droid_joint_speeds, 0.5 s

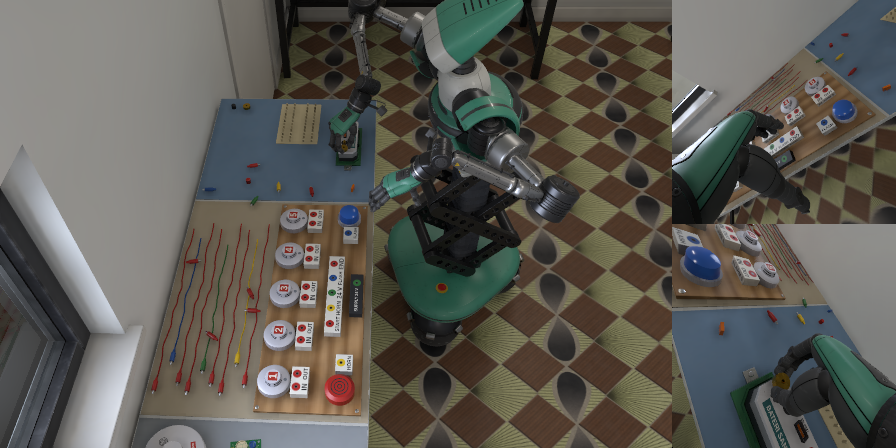R joints 118 47 -113 136 55 -62 78, 412 -48 67, 1 1 -100, 93 38 1, 16, tips 16 31 124, 23 61 126, 7 64 126, -10 43 56, -22 42 51. L joints 100 110 -60 128 105 -77 7, 359 376 245, 0 0 -100, -97 26 0, 96, tips 15 12 123, 21 -106 124, 4 -106 125, -13 -107 122, -28 -104 102. Torso joints 219. Base. Camera 708 1504 1563, -10 -63 -77, -98 20 -4

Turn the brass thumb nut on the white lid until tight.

[0.00, 0.01, 0.00, 0.00, 0.02, -0.01, -0.02, 0.81, -0.008, -0.066, 0.027, 0.005, 0.035, 0.013, 0.003, 0.039, 0.018, 0.000, 0.000, 0.000, 0.000, 0.000, 0.000, 0.00, 0.00, 0.00, 0.00, 0.00, 0.00, 0.00, 0.00, 0.000, 0.000, 0.000, 0.000, 0.000, 0.000, 0.000, 0.000, 0.000, 0.000, 0.000, 0.000, 0.000, 0.000, 0.000, 0.000, 0.000, 0.000, 0.000]
